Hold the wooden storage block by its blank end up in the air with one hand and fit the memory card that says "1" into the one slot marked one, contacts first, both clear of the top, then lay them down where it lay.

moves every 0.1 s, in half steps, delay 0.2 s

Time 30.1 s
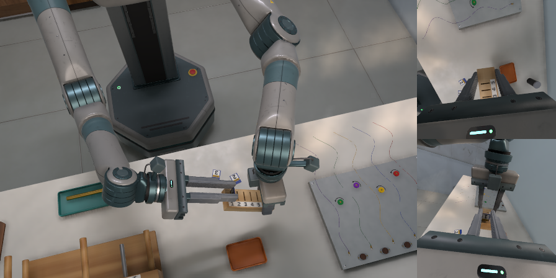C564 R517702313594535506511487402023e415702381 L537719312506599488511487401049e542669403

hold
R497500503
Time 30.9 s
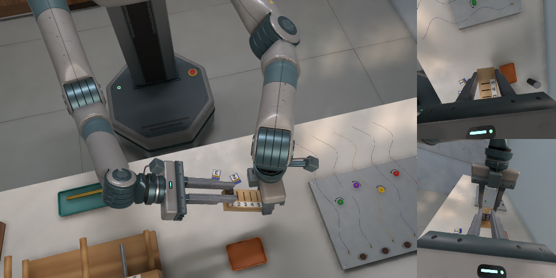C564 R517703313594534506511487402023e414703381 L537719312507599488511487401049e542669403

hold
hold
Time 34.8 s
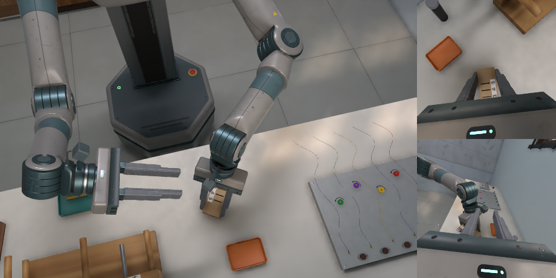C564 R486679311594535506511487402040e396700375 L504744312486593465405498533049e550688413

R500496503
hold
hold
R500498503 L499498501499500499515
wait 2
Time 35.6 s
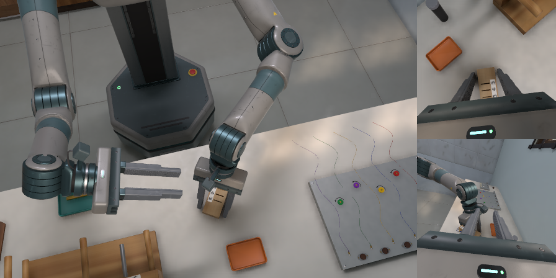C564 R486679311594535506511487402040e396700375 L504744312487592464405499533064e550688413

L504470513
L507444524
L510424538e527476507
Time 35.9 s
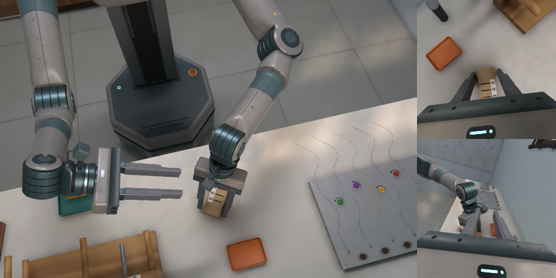C564 R486679311594535506511487402040e396700375 L504743313487592464406499533064e551687413

L508412551e535476516
L505410562
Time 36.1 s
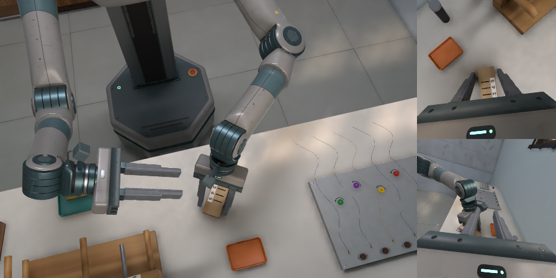C564 R486679311594535506511487402040e396700375 L504739314487592464405499533064e554685414

L505420562
L502432554
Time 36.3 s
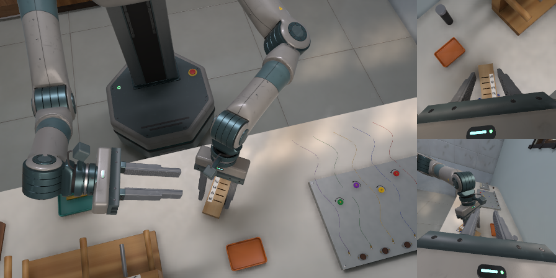C564 R486679311594535506511487402040e396700375 L505732318487592464405499532064e557683416

L500452540
L498472524
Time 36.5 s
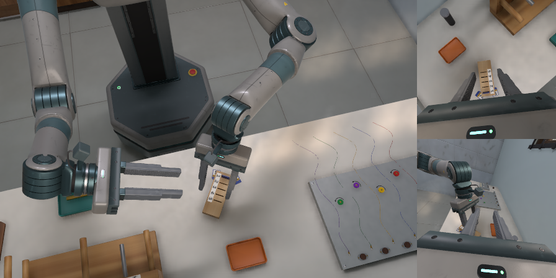C564 R486679311594535506511487402040e396700375 L505727322487592464405499532064e559682417

L499488513
hold
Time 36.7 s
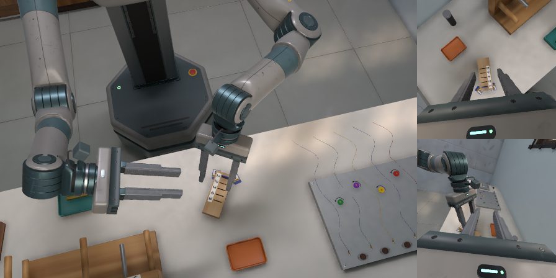C564 R487679311594535506511487402040e396700375 L506721326487592464405499533064e562680419

hold
hold
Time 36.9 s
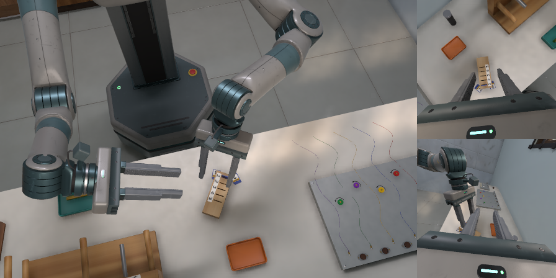C564 R487679311594535506511487402040e396700375 L506721327487592464405499533064e562680419

hold
hold
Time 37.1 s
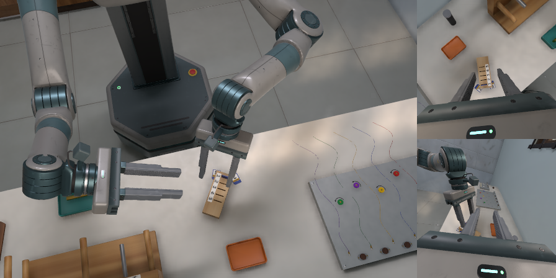C564 R487679311594535506511487402040e396700375 L506721327487592464405499533064e562679419

hold
hold
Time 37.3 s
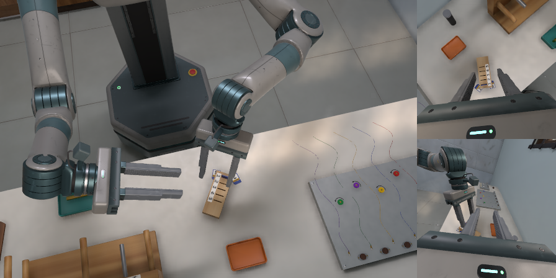C564 R487679311594535506511487402040e396700375 L506721327487592464405499533064e562679419

hold
hold
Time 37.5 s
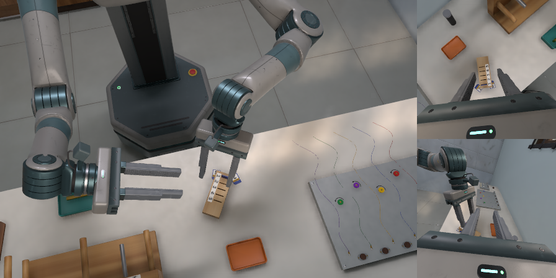C564 R487679311594535506511487402040e396700375 L506721327487592464405499533064e562679419

hold
hold
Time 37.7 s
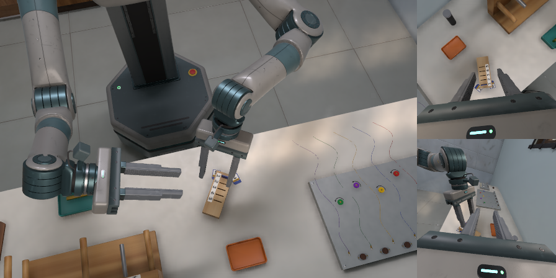C564 R487679311594535506511487402040e396700375 L506721327487592464405499533064e562679419

done
